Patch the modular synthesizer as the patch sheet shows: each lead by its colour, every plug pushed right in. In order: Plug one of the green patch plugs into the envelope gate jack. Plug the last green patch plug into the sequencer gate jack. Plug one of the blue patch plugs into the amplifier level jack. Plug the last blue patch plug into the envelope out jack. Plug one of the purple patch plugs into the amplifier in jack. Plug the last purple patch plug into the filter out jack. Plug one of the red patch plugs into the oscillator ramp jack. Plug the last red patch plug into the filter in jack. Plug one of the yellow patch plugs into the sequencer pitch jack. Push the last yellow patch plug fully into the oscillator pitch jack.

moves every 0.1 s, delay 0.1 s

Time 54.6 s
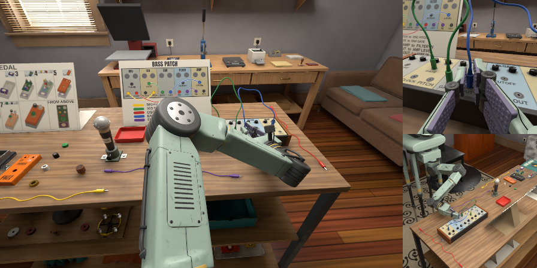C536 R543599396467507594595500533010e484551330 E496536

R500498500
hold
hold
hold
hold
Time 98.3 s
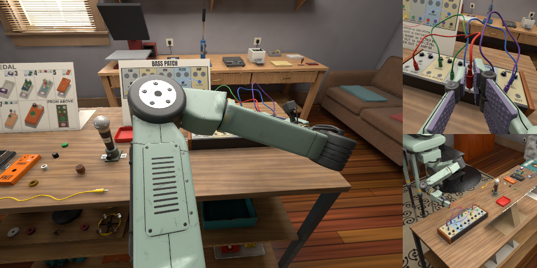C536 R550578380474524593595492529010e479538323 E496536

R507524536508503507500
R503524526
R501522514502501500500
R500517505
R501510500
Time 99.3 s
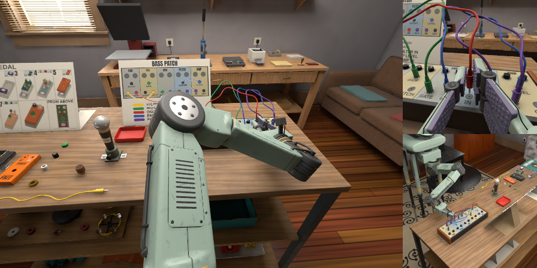C536 R552593397476509597597500524010e486547329 E496536

R500501500
R500503500
R500504500
R500504500
R500505500
R500506500
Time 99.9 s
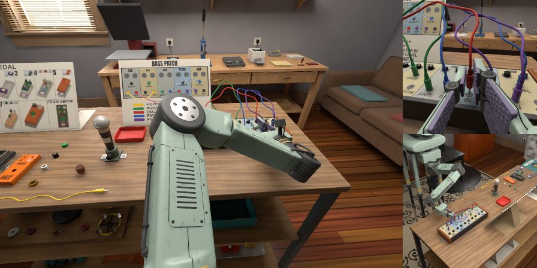C536 R552594397476509597597500524010e486548329 E496536

hold
R500502500
hold
hold
R500506500
R500510500
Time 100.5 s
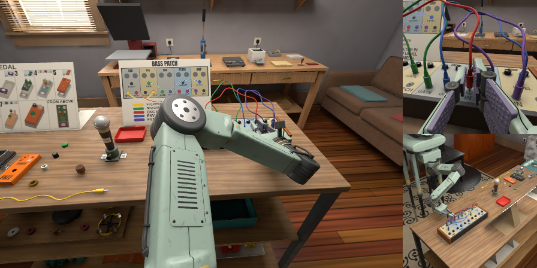C536 R552595397476508597597500524010e487549330 E496536

R500512500
R500511500
R500511500e503502501
R500511500
hold
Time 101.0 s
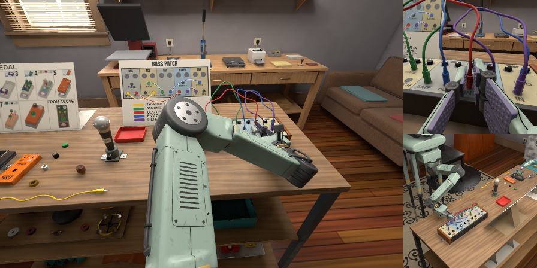C536 R552598397476507597597500524010e488551331 E496536

R500507500
R500504500
R500501500
R500500500
R500499500
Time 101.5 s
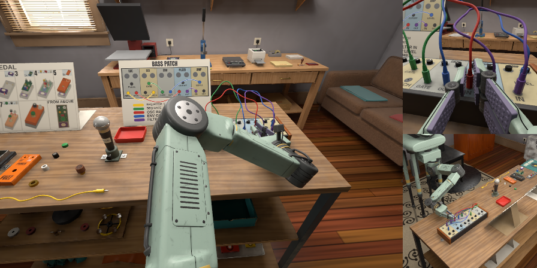C536 R552598397476508597597500524010e487551330 E496536

hold
hold
hold
R500499500500500500513
R501499498
R503496487
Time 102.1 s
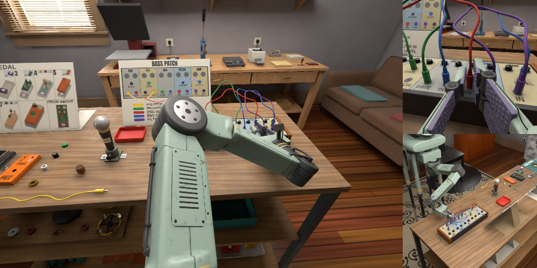C536 R552598397476509597597500524011e487550330 E496536

R503493475499500499500
R493493470495504497500
R480494472490508494500
R471496475486509490500
R465497477485507487500e429503475
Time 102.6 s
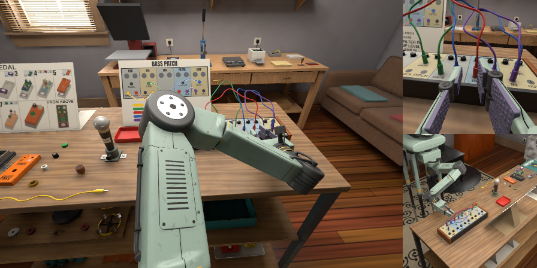C536 R549595385483517597598497518023e478545327 E496536

R461497479486503486500e430511472
R457497481487499486500
R455498481487495488500
R454498480487492488500
R453498481488490489500
